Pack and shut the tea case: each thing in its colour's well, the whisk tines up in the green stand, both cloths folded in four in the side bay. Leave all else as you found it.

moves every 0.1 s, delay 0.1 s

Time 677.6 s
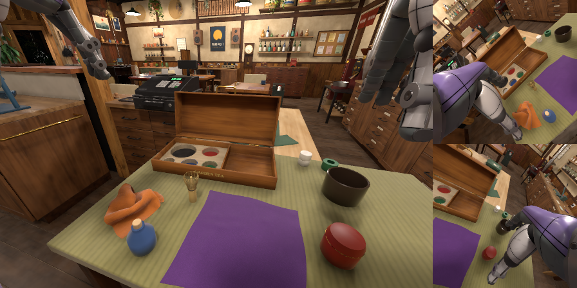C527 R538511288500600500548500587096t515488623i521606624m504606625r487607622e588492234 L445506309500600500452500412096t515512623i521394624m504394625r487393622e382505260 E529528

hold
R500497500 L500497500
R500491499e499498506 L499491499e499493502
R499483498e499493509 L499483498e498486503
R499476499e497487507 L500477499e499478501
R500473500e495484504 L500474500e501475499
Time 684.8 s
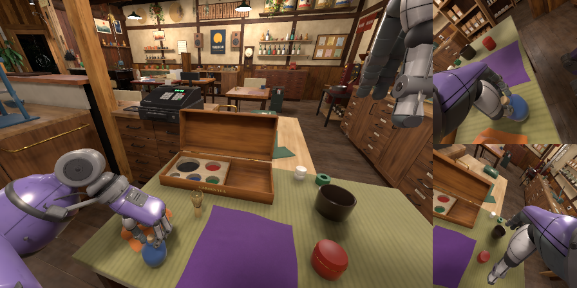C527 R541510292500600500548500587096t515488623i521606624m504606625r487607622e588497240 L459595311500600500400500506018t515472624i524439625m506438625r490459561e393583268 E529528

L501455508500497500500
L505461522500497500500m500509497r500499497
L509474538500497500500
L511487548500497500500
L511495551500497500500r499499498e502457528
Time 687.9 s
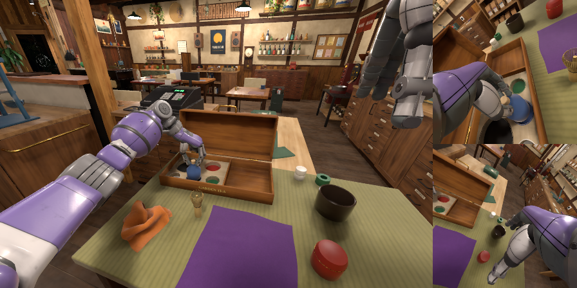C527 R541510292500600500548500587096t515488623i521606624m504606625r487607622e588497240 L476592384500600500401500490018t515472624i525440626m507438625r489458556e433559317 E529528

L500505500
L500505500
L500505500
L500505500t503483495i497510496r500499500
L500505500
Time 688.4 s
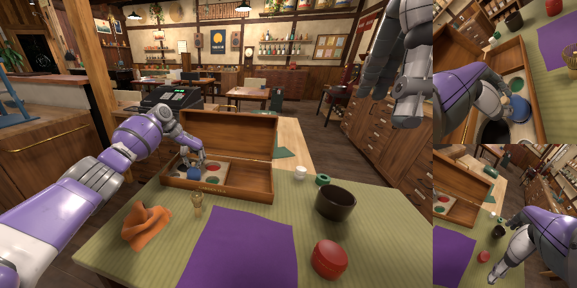C527 R541510292500600500548500587096t515488623i521606624m504606625r487607622e588497240 L476595384500600500401500490018t515472624i525440626m507438625r489458556e433560317 E529528

L500504500
L501505500
L501505500
L500505500
L500504500
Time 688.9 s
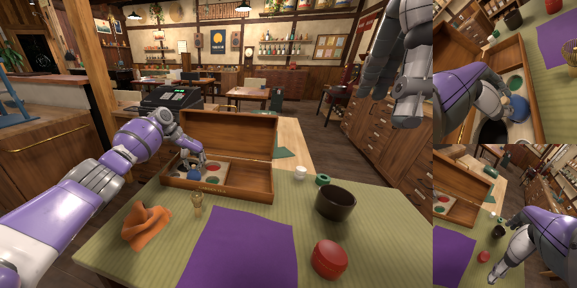C527 R541510292500600500548500587096t515488623i521606624m504606625r487607622e588497240 L476597384500600500401500490018t516472624i523440625m507438625r489457556e433561316 E529528

hold
hold
L500500501
hold
hold
hold
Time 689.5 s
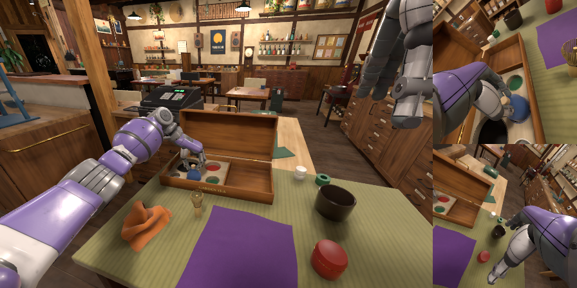C527 R541510292500600500548500587096t515488623i521606624m504606625r487607622e588497240 L476597384500600500401500490018t516473624i523440625m506439625r489457556e433561316 E529528

L500500500
Lt501482495i499509498
hold
hold
hold
Lt500491498i499505498m500504498
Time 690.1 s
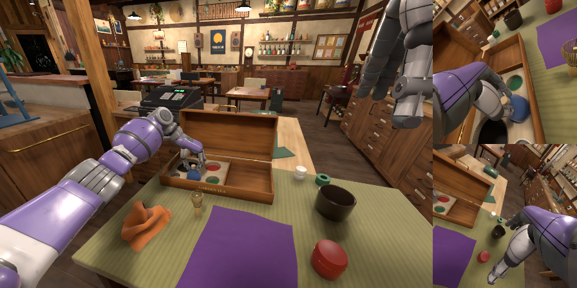C527 R541510292500600500548500587096t515488623i521606624m504606625r487607622e588497240 L476597384500600500401500490018t516473624i524440626m507439625r489457556e433561316 E529528

Lt501500500i499500500m500501500
Lt500501500i500499500m500499500
Lt500501500i500498500m500498500
Lt500501500i500498500m500497500
Lt500502500i500497500m500497500
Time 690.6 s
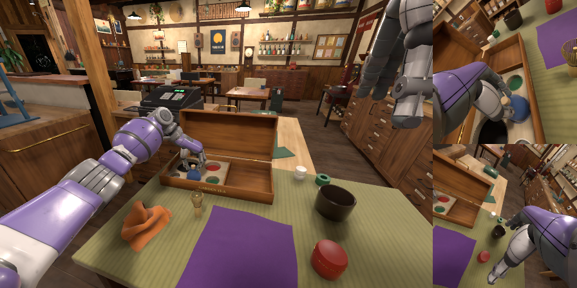C527 R541510292500600500548500587096t515488623i521606624m504606625r487607622e588497240 L476597384500600500401500490023t516475625i524438626m507437625r489457556e433561316 E529528

Lt500508500i500489500m500491500r500502504
Lr501503506
Lt500504500r501503507
Lt499499500r500501506
Lt500497500
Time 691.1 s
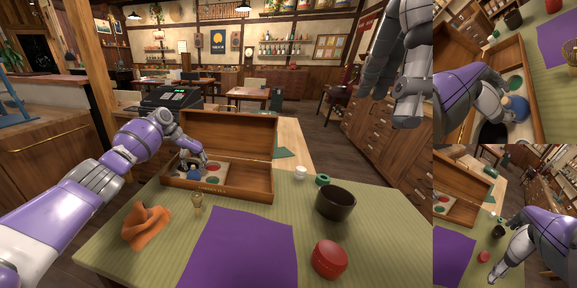C527 R541510292500600500548500587096t515488623i521606624m504606625r487607622e588497240 L476597384500600500401500490040t516482625i524427626m507428625r490460563e433561316 E529528

hold
L500494500t500499500r500500501
L500484500
L500473500
L500465500
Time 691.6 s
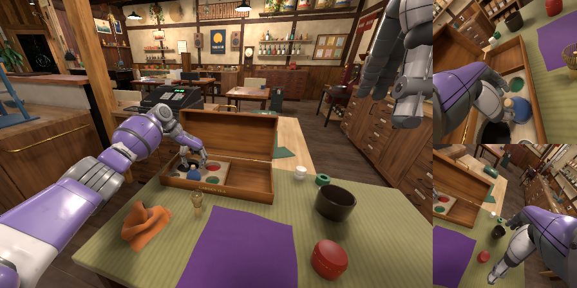C527 R541510292500600500548500587096t515488623i521606624m504606625r487607622e588497240 L476593384500600500401500490037t515480625i524427626m507427625r490460566e433560317 E529528

L500471500
L500485500500499500500
hold
hold
hold
B504500500
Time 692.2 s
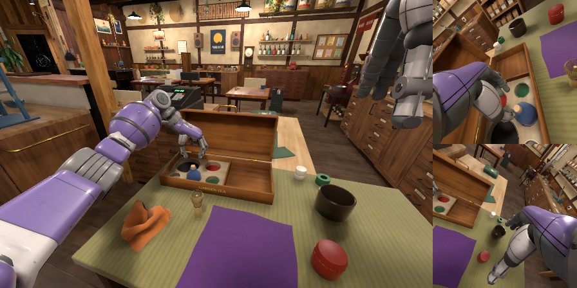C527 R541510292500600500548500587096t515488623i521606624m504606625r487607622e588497240 L476583384500600500401500489037t515480625i524427626m507427625r490460566e434556318 E529528

B515502501
B530504503
B544506504
B553507505
B556507505
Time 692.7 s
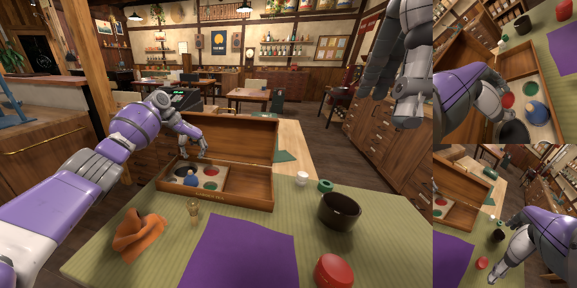C527 R541510292500600501548499587096t515488623i521606624m504606625r487607622e589498244 L477583385500600501401500489037t515480625i524427626m507427625r490460566e435556321 E529528

B554507505
B546506504
B536504503
B521502502
hold
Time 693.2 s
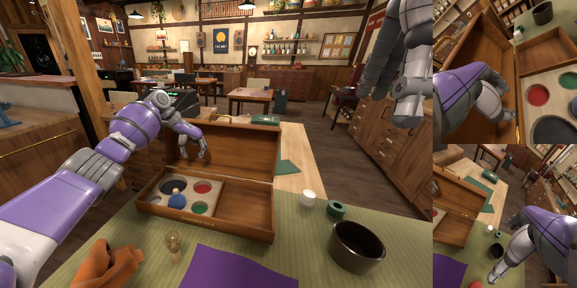C527 R541510292500600500548500587096t515488623i521606624m504606625r487607622e588497240 L476584384500600500401500489037t515480625i524427626m507427625r490460566e433556317 E529528

hold
hold
hold
hold
L500500500
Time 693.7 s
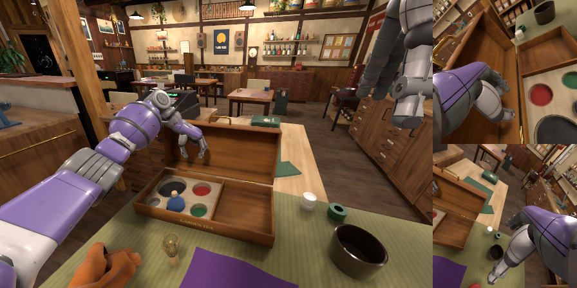C527 R541510292500600500548500587096t515488623i521606624m504606625r487607622e588497241 L476583384500600500401500489037t515480625i524427626m507427625r490460566e434556318 E529528

hold
hold
hold
L508501494500499500500t500501500i499499500m500498500
L516502486500497500500t500507500i499493500m500492500
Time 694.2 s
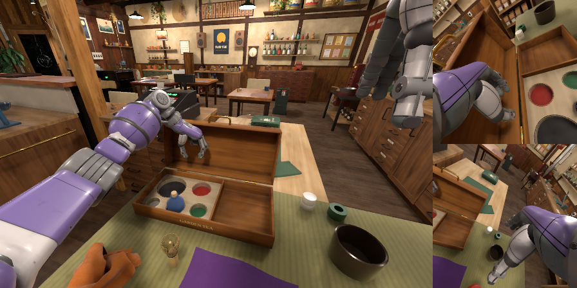C527 R541510292500600500548500587096t515488623i521606624m504606625r487607622e588497240 L476583384500600500401500489037t515480625i524427626m507427625r490460566e433556318 E529528

L525503476500496500500t500512500i500488500m500487500
L534504470500495500500t500512500i500488500m500488500
L539505466500494500500t500508500
L542505465500493499500
L543504467499493499500
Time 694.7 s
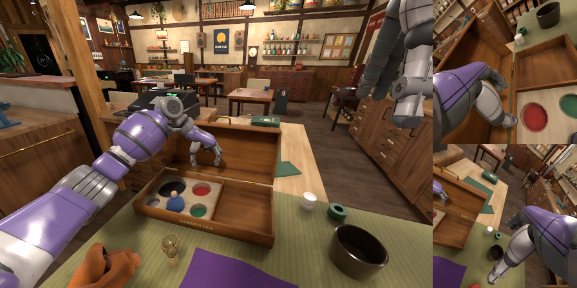C527 R541510292500600500548500587096t515488623i521606624m504606625r487607622e588497240 L491585372499600501402499481063t515492625i524414626m507413625r490460566e430565314 E529528

L544504469499493499500
L546505471499492500500
L548505473500492500500
L549505477500493499500
L550505481500493499500
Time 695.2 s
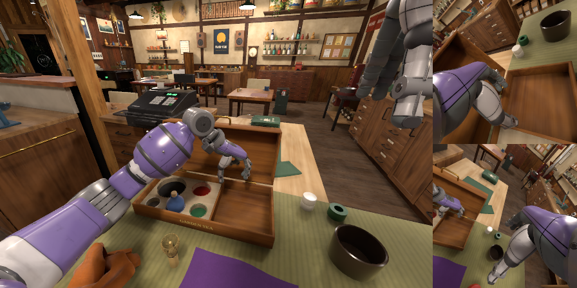C527 R541510292500600500548500587096t515488623i521606624m504606625r487607622e588497240 L512587356499600500405499468066t515494625i523413626m507413625r490460566e437572313 E529528

L551505486500493500500
L553505490500494500500
L553505496500494500500
L554505501500493499500
L553505506500493499500
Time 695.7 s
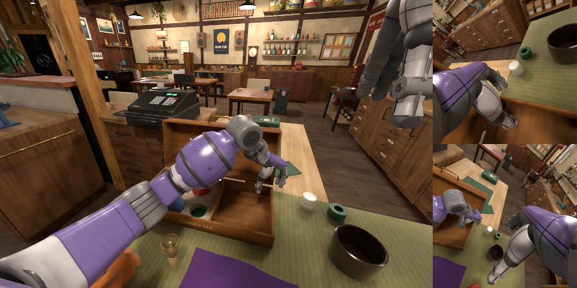C527 R541510292500600500548500587096t515488623i521606624m504606625r487607622e588497240 L539590348499600500410499457066t515494625i523413626m507413625r490460566e459574313 E529528

L552505508501493500500
L551506509501493500500
L549507508501493499500
L538509507501495499500
L525510505
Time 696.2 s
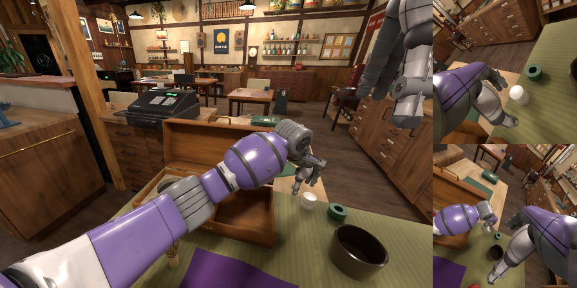C527 R541510292500600500548500587096t515488623i521606624m504606625r487607622e588497240 L570593352500600499417499445066t515494625i523413626m507413625r490460566e485566309 E529528

L511507503
hold
hold
L499500501500500500500
hold
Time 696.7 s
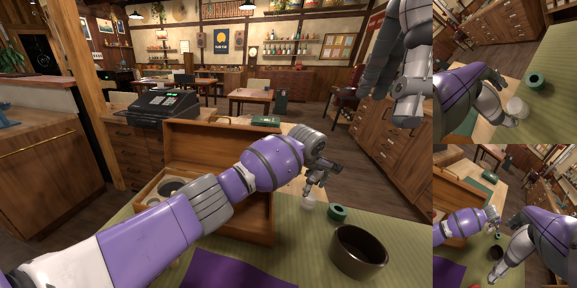C527 R541510292500600500548500587096t515488623i521606624m504606625r487607622e588497240 L577596353500600500418500443066t515494625i523413626m507413625r490460566e491563307 E529528

L500500500
L500502500t500498500m500503500
L501511500t500495500i500503500m500505500
L501520499m500505500
L501523498t500496500m500505500
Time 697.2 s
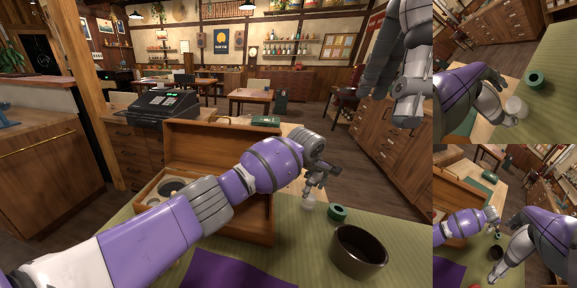C527 R541510292500600500548500587096t515488623i521606624m504606625r487607622e588497240 L577597353500600500418500443062t515492625i523414626m507415625r490460566e492564306 E529528

L501520498t500496500i500503500m500505500
L500512499t500496500i500503500m500505500
L500504500t500496500i500503500m500505500
Lt500496500i500504500m500505500
Lt500496500i500505500m500505500
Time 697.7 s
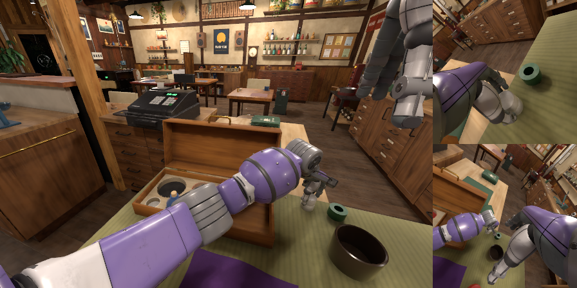C527 R541510292500600500548500587096t515488623i521606624m504606625r487607622e588497240 L577606352500600500418500443049t515485625i523419626m507424626r490460566e491568305 E529528

Lt500496500i500505500m500505500
Lt500496500i500506500m500506500
Lt500496500i500507500m500503500
Lt499500500i500507500m500500499
Li500507499
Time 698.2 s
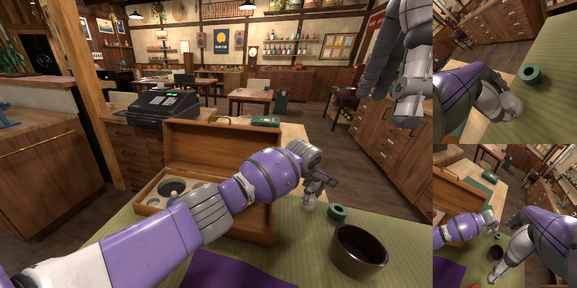C527 R541510292500600500548500587096t515488623i521606624m504606625r487607622e588497240 L577605352500600500418500443038t516482625i523428626m507429626r490460566e491568305 E529528

Lt500498499i500502499m500502499
L500498500t501490498i500503499m500505499
L500487500t502485498i499505499m499506499r500500497
L498475500500501500500t501487498
L485468500500503500500m500506498r500500497e484492513
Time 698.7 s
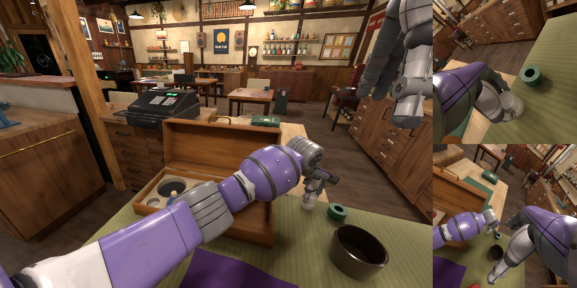C527 R541510292500600500548500587096t515488623i521606624m504606625r487607622e588497240 L577602352500600500418500443036t516480624i524430626m506429625r490460564e491567305 E529528

L469469500500504500500i499507498m500507498r500500497
L456478500500504500500t501486498i499508499m500508498
L449488500499504500500t501485497i499508498r500500497
L446492500499504500500r500499497
L445493500499504501500t501484497
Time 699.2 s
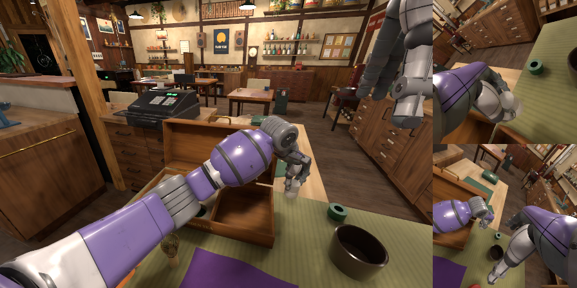C527 R541510292500600500548500588096t515488623i521606624m504606625r487607622e588497240 L557590353501600501414501449035t516480625i523430626m506430625r490460560e475569312 E529528

L443493500500504501500r500499498
L444492500499504500500
L445493500499504500500
L444493499499504501500m500508497r500499499
L445493499499504501500
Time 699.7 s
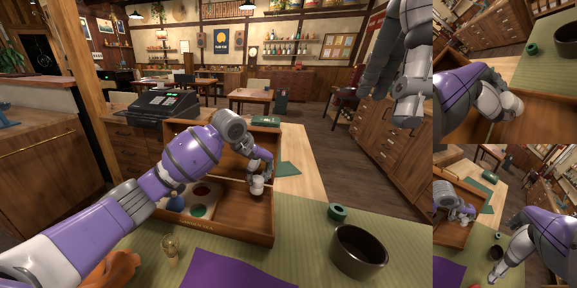C527 R541510292500600500548500588096t515488623i521606624m504606625r487607622e588497240 L528586352501600501411501455035t516480625i523430625m506430625r490459557e450573314 E529528

L444492500499504501500
L446493500500504500500
L445493500500504500500
L444493500499504500500
L445492500499504501500
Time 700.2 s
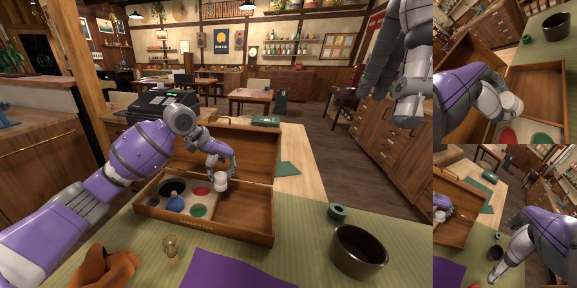C527 R541510292500600500548500587096t515488623i521606624m504606625r487607622e588497240 L499582352501600501408501462035t516480625i523431625m506430625r490458556e426572309 E529528

L445492500499504501500
L446492500500504500500
L444492500500504500500
L445493500499504501500
L446497500499504501500
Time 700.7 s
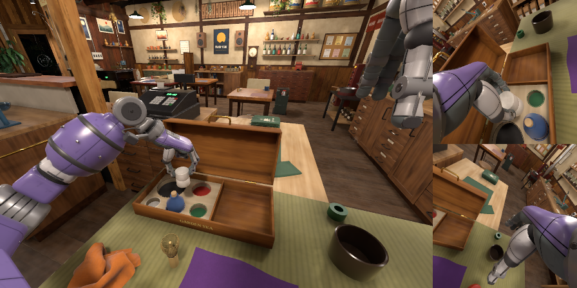C527 R541510292500600500548500588096t515488623i521606624m504606625r487607622e588497240 L470578352501600501405501469035t516480625i523431625m506430625r490458556e404564300 E529528

L448502499500504500500
L457511499500503500500
L468521500499502501500
L481529500
L489532500
